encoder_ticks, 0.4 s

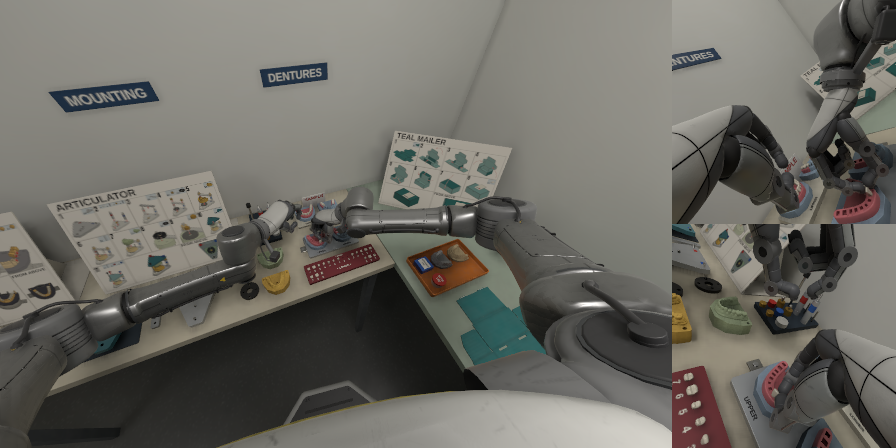R joints 51 45 -74 101 52 -39 29, 627 -74 883, -9 11 -99, 69 72 2, 0, tips 18 43 123, 20 58 124, 7 48 73, -11 45 65. L joints 41 41 -70 103 -18 -28 78, 645 2 981, 43 -37 -82, -62 54 -57, 0, tips 18 -39 122, 19 -63 124, 7 -47 80, -11 -43 71. Torso joints 830. Base. Head -12 48. Camera 133 -17 1526, 65 -14 -75, -21 -98 0
2624,2555,1212,3192,2640,1608,2379,0,18,43,123,20,58,124,7,48,73,-11,45,65,2516,2519,1253,3221,1842,1734,2933,0,18,-39,122,19,-63,124,7,-47,80,-11,-43,71,830,0,0,2048,1907,2597

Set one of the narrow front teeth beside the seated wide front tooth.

2621,2552,1211,3187,2638,1611,2377,0,17,46,121,20,56,123,7,48,73,-11,45,65,2516,2519,1253,3221,1842,1734,2933,0,17,-39,123,18,-62,124,7,-47,80,-11,-44,72,830,0,0,2048,1907,2597
